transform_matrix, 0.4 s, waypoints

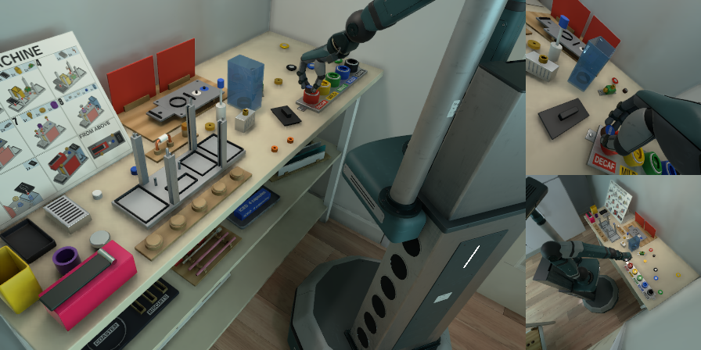R 407 175 922, 0 1 -100, 91 40 0, 17, tips 15 31 124, 23 62 125, 6 63 125. Base. Camera -496 670 1471, 69 -29 -66, -33 -94 7
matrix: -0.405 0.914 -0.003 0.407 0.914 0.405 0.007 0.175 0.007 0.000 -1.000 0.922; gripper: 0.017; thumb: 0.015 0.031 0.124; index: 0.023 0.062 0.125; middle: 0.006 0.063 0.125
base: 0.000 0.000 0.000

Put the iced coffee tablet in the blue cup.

matrix: -0.091 0.996 0.001 0.500 0.996 0.091 -0.002 0.054 -0.003 0.001 -1.000 0.921; gripper: 0.002; thumb: 0.016 0.039 0.121; index: 0.023 0.058 0.124; middle: 0.006 0.058 0.123
